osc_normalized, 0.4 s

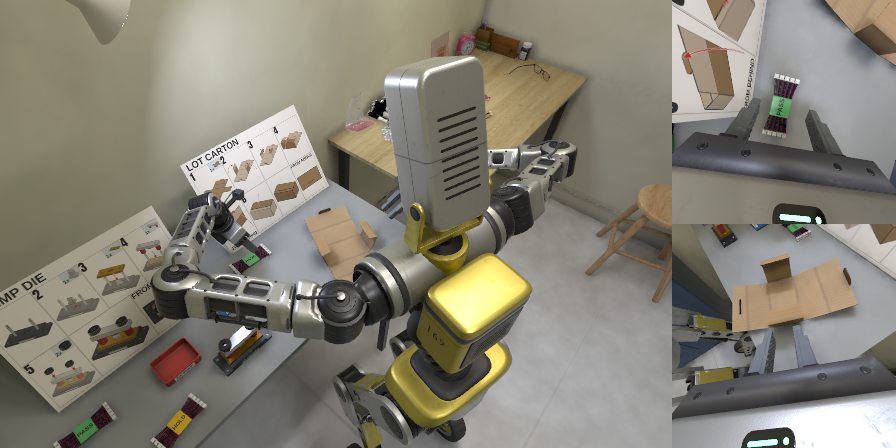R 360 -162 111, 13 75 -65, 99 -17 0, 26. L 511 236 91, 6 -37 -93, -98 -19 1, 65. Base. Camera -273 435 991, 57 -37 -74, -56 -83 -1

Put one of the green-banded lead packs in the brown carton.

[0.000, 0.000, 0.000, 0.000, 0.000, 0.000, 0.53, 0.000, -0.017, -0.164, -0.001, -0.002, -0.012, -0.17, 0.000, 0.000, 0.000]
